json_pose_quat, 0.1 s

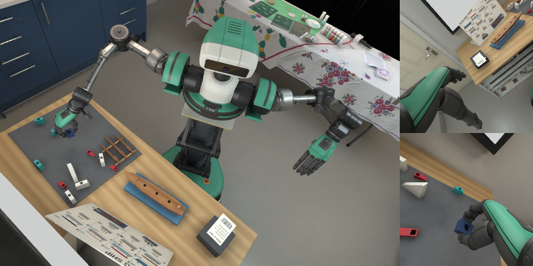R 365 -600 100, 0 0 -100, 75 -66 1, 25, tips 15 27 124, 24 66 126, 7 67 125, -10 43 56, -22 41 51. L 297 411 364, 0 0 -100, -87 49 1, 96, tips 15 12 123, 21 -106 124, 4 -106 125, -13 -107 122, -28 -104 102. Base. Camera 894 -8 1146, -59 -1 -81, -25 95 17
{"right": {"position": [0.365, -0.600, 0.100], "rotation": [0.003, 0.911, 0.412, 0.001], "gripper": 0.025, "thumb": [0.015, 0.027, 0.124], "index": [0.024, 0.066, 0.126], "middle": [0.007, 0.067, 0.125], "ring": [-0.010, 0.043, 0.056], "little": [-0.022, 0.041, 0.051]}, "left": {"position": [0.297, 0.411, 0.364], "rotation": [0.001, 0.504, -0.864, -0.003], "gripper": 0.096, "thumb": [0.015, 0.012, 0.123], "index": [0.021, -0.106, 0.124], "middle": [0.004, -0.106, 0.125], "ring": [-0.013, -0.107, 0.122], "little": [-0.028, -0.104, 0.102]}, "base": [0.000, 0.000, 0.000]}

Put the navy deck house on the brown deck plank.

{"right": {"position": [0.381, -0.542, 0.104], "rotation": [-0.002, 0.902, 0.432, 0.001], "gripper": 0.010, "thumb": [0.016, 0.041, 0.121], "index": [0.023, 0.059, 0.123], "middle": [0.006, 0.061, 0.123], "ring": [-0.010, 0.044, 0.056], "little": [-0.021, 0.041, 0.052]}, "left": {"position": [0.297, 0.412, 0.364]}}
